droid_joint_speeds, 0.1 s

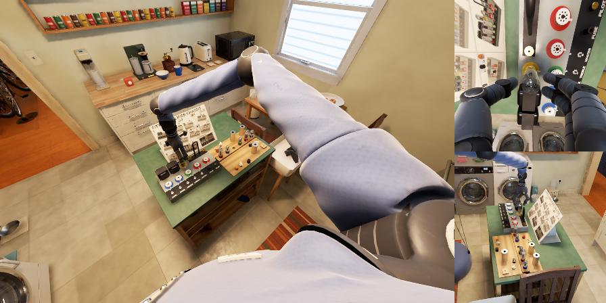R joints 93 7 -116 82 -65 5 -38, 809 92 998, 0 0 -100, -92 -40 0, 47, tips 0 -35 176, 15 34 178, -15 34 178. Torso joints 921. Base. Head -17 49. Camera 150 -10 1736, 62 -20 -76, -29 -96 1

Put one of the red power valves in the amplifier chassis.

[0.22, 0.10, 0.14, 0.17, -0.18, 0.13, 0.05, 0.69, 0.000, 0.000, 0.000, 0.000, 0.000, 0.000, 0.000, 0.000, 0.000, -0.001, 0.000, 0.000, 0.00, 0.00, 0.00]
